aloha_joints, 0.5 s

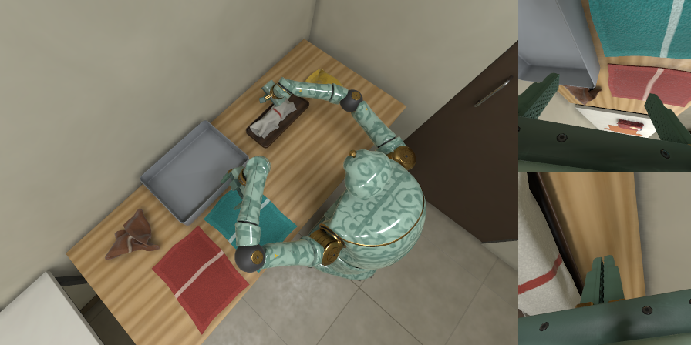R joints 123 16 -90 57 -131 86 -73, 811 -132 97, 54 0 -84, 84 2 54, 2. L joints 164 46 -119 111 -140 138 -108, 555 339 195, 23 56 -80, -95 31 -6, 110. Torso joints 89. Base. Camera 279 428 1180, 25 -22 -94, -72 -70 -2
[2.855, 0.803, -2.072, 1.942, -2.451, 2.407, -1.886, 1.00, 2.151, 0.281, -1.575, 1.000, -2.278, 1.509, -1.273, 0.02, 0.089, 0.000, 0.000, 0.000]

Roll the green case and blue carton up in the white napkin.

[2.853, 0.801, -2.072, 1.939, -2.451, 2.406, -1.887, 1.00, 2.204, 0.223, -1.650, 0.886, -2.105, 1.832, -1.504, 0.77, 0.089, 0.000, 0.000, 0.000]
